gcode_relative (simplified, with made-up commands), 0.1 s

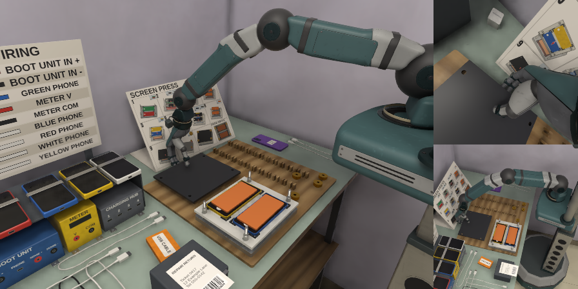R 617 282 37, -48 -2 -87, 87 13 -48, 42, tips 15 18 125, 24 76 126, 6 75 126. Base. Camera -131 735 563, 69 -56 -46, -63 -78 1

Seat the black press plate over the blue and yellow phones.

G91 G1 X-4.6 Y-0.9 Z0.3 A-0.1 B0.4 C0.2 S41.8
